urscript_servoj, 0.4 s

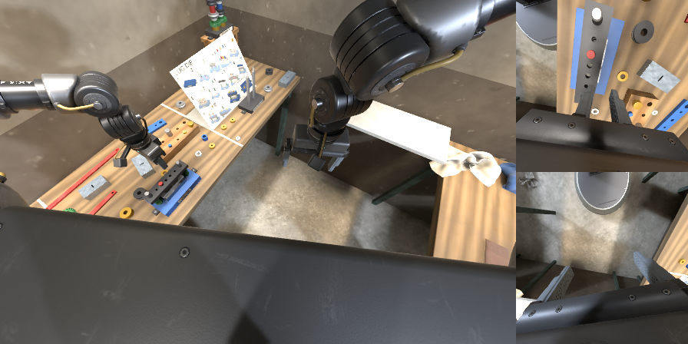R joints 121 11 -112 131 -58 13 -152, 374 -96 298, 0 0 -100, 0 100 0, 110. L joints 96 61 -116 119 -70 -7 120, 409 403 148, 0 0 -100, 43 90 0, 28. Torso joints 872. Base. Camera 114 7 700, 48 6 -88, 12 -99 0
servoj([2.1172, 0.1976, -1.9619, 2.2904, -1.0196, 0.2326, -2.6603]) # right
rq_move(0) # right
servoj([1.6734, 1.0652, -2.0289, 2.0717, -1.2222, -0.1282, 2.0976]) # left
rq_move(189) # left
set_torso([0.872])
set_base([0.000, 0.000, 0.0000])

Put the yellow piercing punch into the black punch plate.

servoj([2.1191, 0.1998, -1.9608, 2.2905, -1.0196, 0.2359, -2.6616]) # right
servoj([1.6066, 0.8906, -1.9965, 1.6464, -1.1721, -0.0077, 1.8749]) # left
set_torso([0.871])
